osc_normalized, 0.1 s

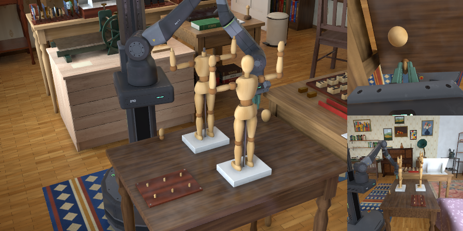R 335 466 784, 0 0 -100, 23 -97 0, 12. Base. Camera 1894 -256 1638, -87 19 -46, 24 97 -5

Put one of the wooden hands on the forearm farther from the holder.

[0.005, -0.006, 0.116, -0.013, -0.001, 0.028, 0.85, 0.000, 0.000, 0.000]
